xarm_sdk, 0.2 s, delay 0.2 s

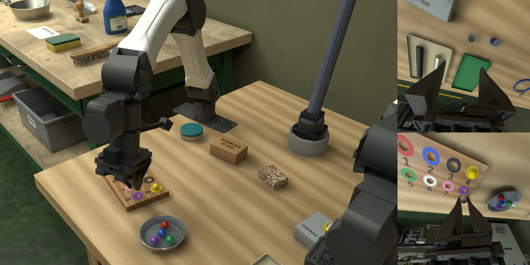R 433 -174 48, 19 5 -98, -28 96 0, 15. L 397 294 111, -2 -2 -100, -1 100 -2, 75. Camera 855 367 599, -64 -55 -53, -66 76 0
right.set_servo_cartesian([433.5, -173.8, 47.7, -179.9, 11.6, -163.9])
right.set_gripper_position(166)
left.set_servo_cartesian([396.5, 294.2, 111.0, -179.1, -1.4, -179.5])
left.set_gripper_position(850)

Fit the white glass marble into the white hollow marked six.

right.set_servo_cartesian([417.4, -228.1, 61.3, -179.8, 13.5, -168.6])
right.set_gripper_position(144)
